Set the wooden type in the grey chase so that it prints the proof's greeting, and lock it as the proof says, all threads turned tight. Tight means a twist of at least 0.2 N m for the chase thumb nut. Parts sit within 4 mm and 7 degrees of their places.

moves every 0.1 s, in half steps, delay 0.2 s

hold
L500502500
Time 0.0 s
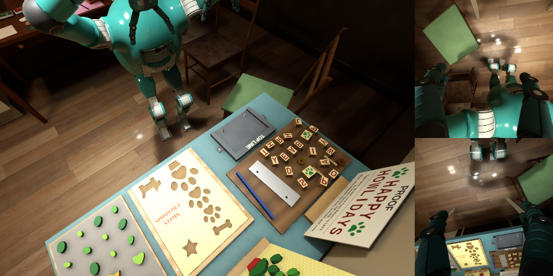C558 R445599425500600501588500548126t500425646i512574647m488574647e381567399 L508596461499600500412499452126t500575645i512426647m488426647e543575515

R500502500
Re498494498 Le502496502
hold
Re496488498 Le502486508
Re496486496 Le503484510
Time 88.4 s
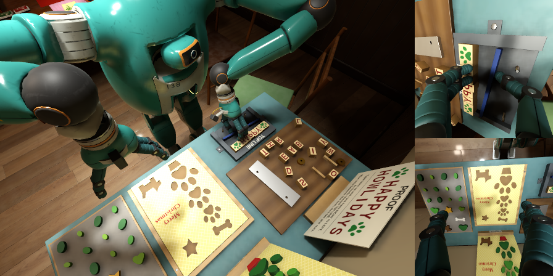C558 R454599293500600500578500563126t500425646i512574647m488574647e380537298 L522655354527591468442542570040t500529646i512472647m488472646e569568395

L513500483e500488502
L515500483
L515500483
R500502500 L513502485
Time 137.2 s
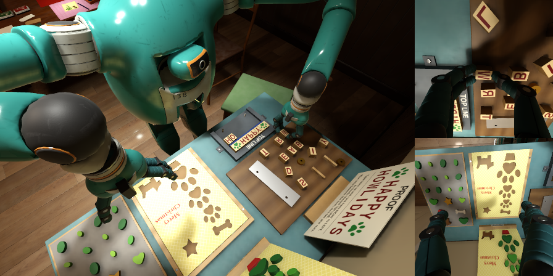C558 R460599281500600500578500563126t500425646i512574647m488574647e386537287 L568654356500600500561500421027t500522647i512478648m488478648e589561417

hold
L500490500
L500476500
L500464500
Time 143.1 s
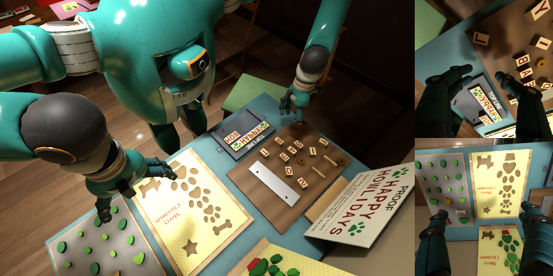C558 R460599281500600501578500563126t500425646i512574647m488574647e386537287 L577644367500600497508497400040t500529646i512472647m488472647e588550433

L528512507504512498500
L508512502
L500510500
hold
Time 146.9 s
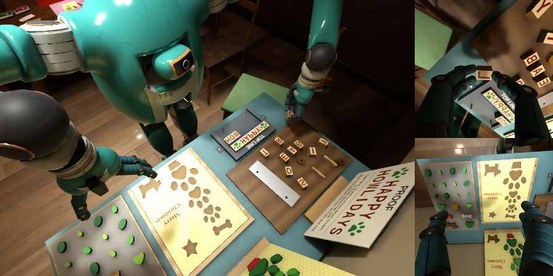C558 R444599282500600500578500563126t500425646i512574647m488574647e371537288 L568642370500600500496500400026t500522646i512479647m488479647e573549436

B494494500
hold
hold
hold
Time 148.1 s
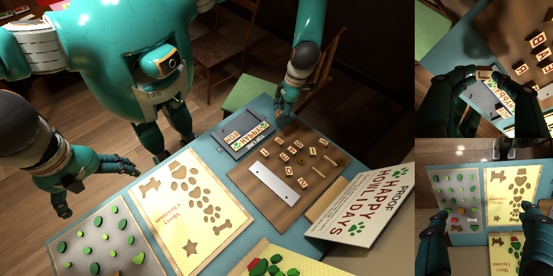C558 R440599283500600501578500563126t500425646i512574647m488574647e365537289 L562641370500600499500499400026t500522646i512479647m488479647e567549436

L413500477484454499500
L404506473482450497500
L401512475482448495500
L401514475484446495500e506552432
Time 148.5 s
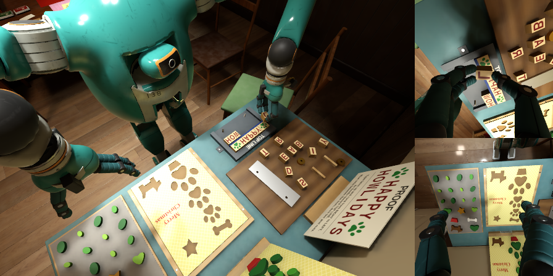C558 R439599283500600501578500563126t500425646i512574647m488574647e365537289 L546640366504599489528489405026t500522646i512479647m488479647e567548435

L419516478486456495500e504564432
L445520485490468497500
L472518491494482498500
L490516497
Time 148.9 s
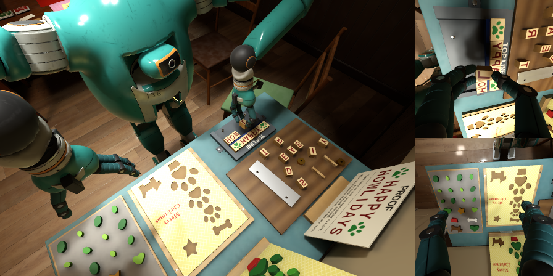C558 R439599283500600501578500563126t500425646i512574647m488574647e365537288 L526644360514597480559476423026t500522646i512479647m488479647e568559419

L500510500
hold
L500502502502500500500
L500502502
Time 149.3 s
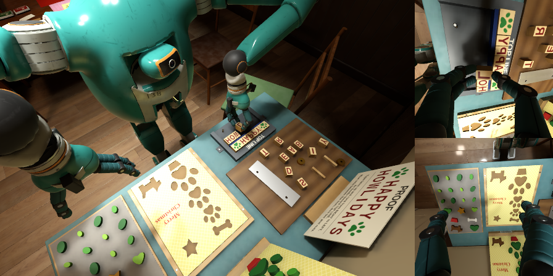C558 R439599283500600500578500563126t500425646i512574647m488574647e365537289 L525646360515597480561475425026t500522646i512479647m488479647e568562417

hold
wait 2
L500508498500502498500
L502514498500504498500
L500520500
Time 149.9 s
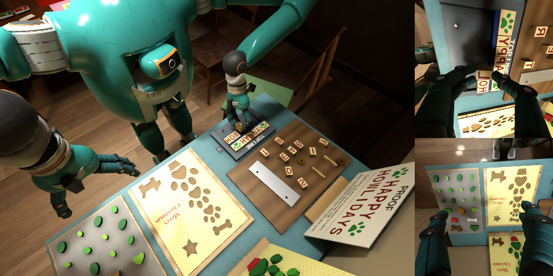C558 R439599283500600501578500563126t500425646i512574647m488574647e365537289 L525646360516597481561475425026t500522646i512479647m488479647e568562416

L500522502
L500522502
L500518500
L498512496
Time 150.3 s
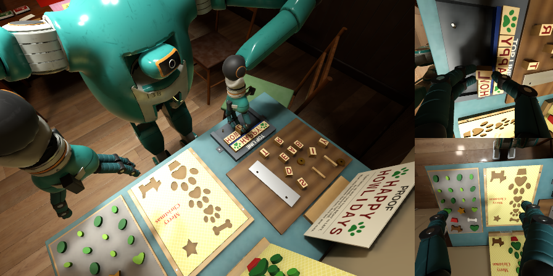C558 R439599283500600501578500563126t500425646i512574647m488574647e365537288 L525650360516597480559475424026t500522646i512479647m488479647e568565416

L496506494
L498504496
L500504498
hold
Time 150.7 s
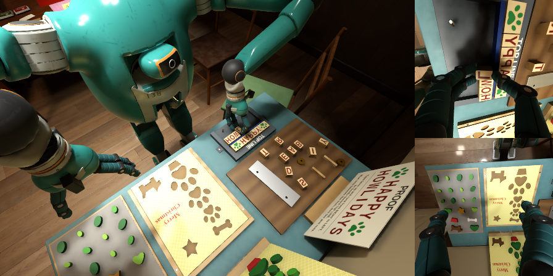C558 R439599283500600501578500563126t500425646i512574647m488574647e365537289 L525653359516597480559475424026t500522646i512479647m488479647e568567414

hold
hold
L504494496500498500500t500497499i500502499m500503499
L508488492498496500500t500499500i500501500m500501500
L509492489t500502500i500498500m500498500
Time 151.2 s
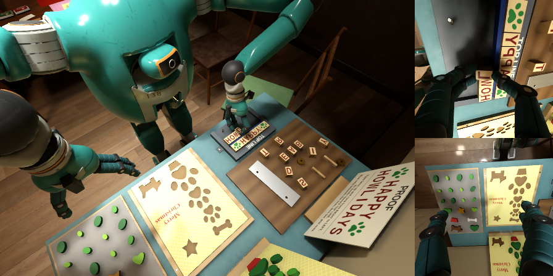C558 R439599283500600501578500563126t500425646i512574647m488574647e365537289 L525654359516597480560475424026t500522646i512479647m488479647e568567414

L507498490t500503500i500497500m500498500
L506500492t500506500i500495500m500495500
L506500494t500506499i500494499m500494499
L502496498t500504500m500495499
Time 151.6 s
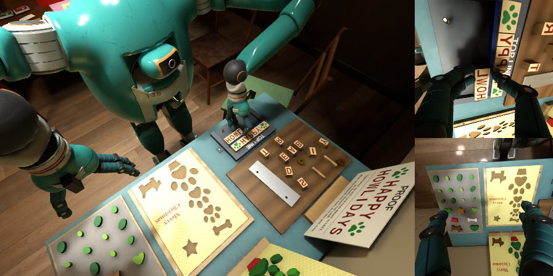C558 R439599283500600500578500563126t500425646i512574647m488574647e365537289 L526652358516597480561474425030t500524646i512476647m488476648e568567415

L500490500t500502500i500497499m500497499
L498486502i500499500m500500499
L502484500i500501500m500501500e498482502
L514480495502504502500
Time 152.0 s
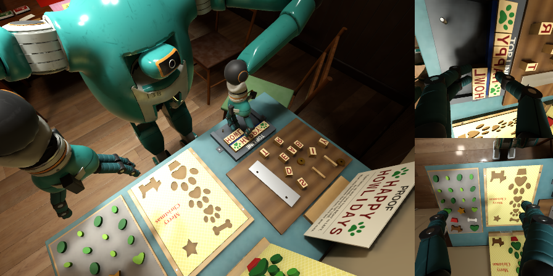C558 R439599283500600501578500563126t500425646i512574647m488574647e365537289 L527651357516597480561474425042t500529646i512470646m488470647e568565415

L532476490502510502500m500501500
L561480481506522504500
L593484469510532505500
L616488460512540505500
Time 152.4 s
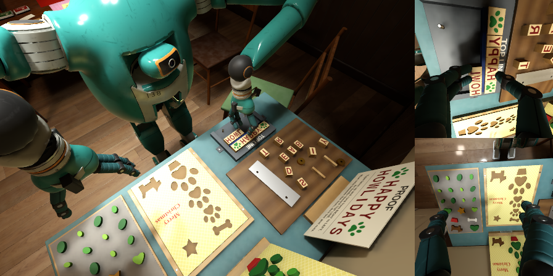C558 R439599283500600501578500563126t500425646i512574647m488574647e365536289 L530647356515597480558475423041t500529646i512471646m488471647e568561418

L624492457512544505500
L632496455514548505500
L632500455514548503500
L626504455514546501500
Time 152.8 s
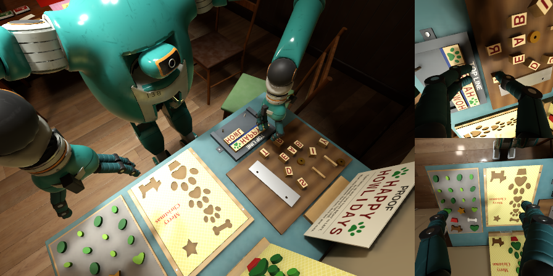C558 R439599283500600500578500563126t500425646i512574647m488574647e365537289 L553644348505599486536485408041t500529646i512471646m488471646e568557422

L618506458514544499500
L596508467512536499500
L569512476508526498500
L539514488504514496500
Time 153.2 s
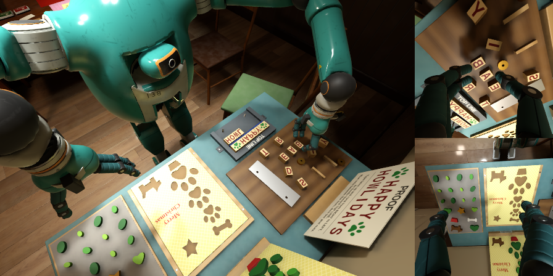C558 R439599283500600500578500563126t500425646i512574647m488574647e365537289 L579644339499600496503496400041t500529646i512471646m488471646e566563411

L516514497
L504510500
hold
L500502500
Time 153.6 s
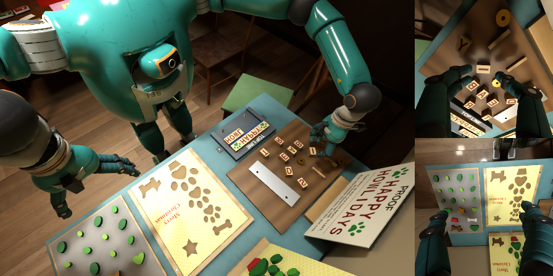C558 R439599283500600500578500563126t500425646i512574647m488574647e365536289 L589647336500600500491500400041t500529646i512471646m488471646e564568403

hold
hold
L500502502
L498510502
L496518502
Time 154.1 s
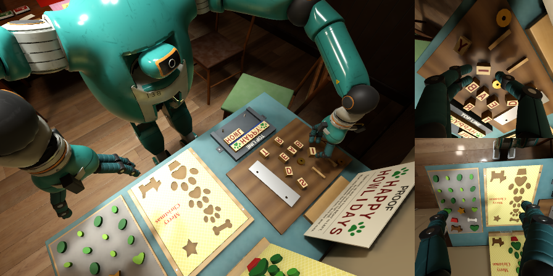C558 R439599283500600501578500563126t500425646i512574647m488574647e365537289 L589647336500600500491500400041t500529646i512471646m488471646e564568403

L498522500
L500522500
L500518500
L500512500t500495500i500504500m500504500
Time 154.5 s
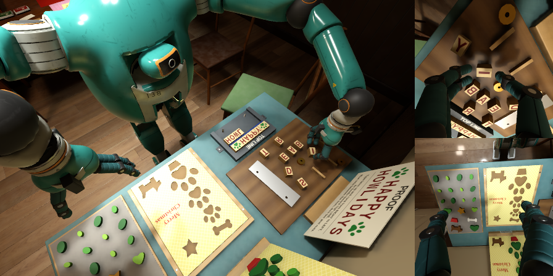C558 R439599283500600501578500563126t500425646i512574647m488574647e365537289 L589651336500600500491500400041t500529646i512471646m488471646e564570403

hold
L500502500t500495500i500504500m500505500
Lt500495500i500504500m500504500
Lt500495500i500504500m500504500
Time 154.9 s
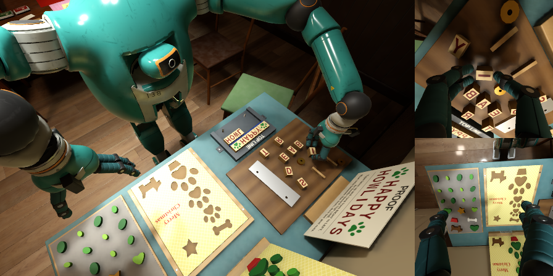C558 R439599283500600500578500563126t500425646i512574647m488574647e365537289 L589653336500600500491500400031t500524646i512475646m488476646e564571402

Lt500495500i500504500m500504500
Lt500499499i500499500m500500501
Lt500496498i500502499m500502499
Lt500494498i500504499m500504499
L500498500
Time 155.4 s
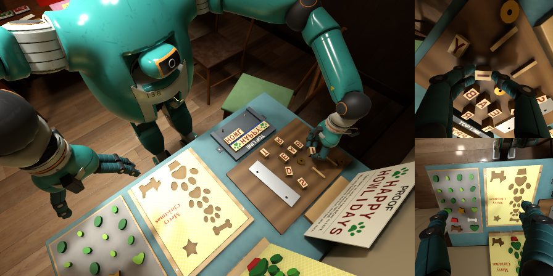C558 R439599283500600500578500563126t500425646i512574647m488574647e365537289 L589653336500600500491500400028t500522646i512477647m488477647e564571402

L500488500
L500476500m500505499
L500466498
L498460500e502470502
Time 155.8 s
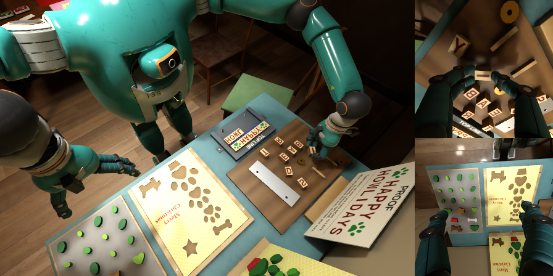C558 R439599283500600501578500563126t500425646i512574647m488574647e365537289 L589652336500600500491500400026t500521645i512477646m488477647e564571402

L486462507500496502500e505468514
L471470514498490500500
L443480527494478500500
L416484538488468501500
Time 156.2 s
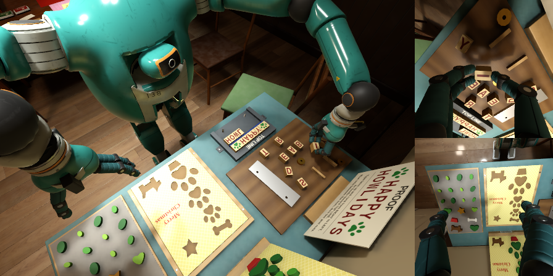C558 R439599283500600501578500563126t500425646i512574647m488574647e365536289 L587644337500600499493499400026t500521645i512477646m488478647e565564406

L393490552486460499500
L379494556486456499500
L371498557486454499500
L369502559486454499500
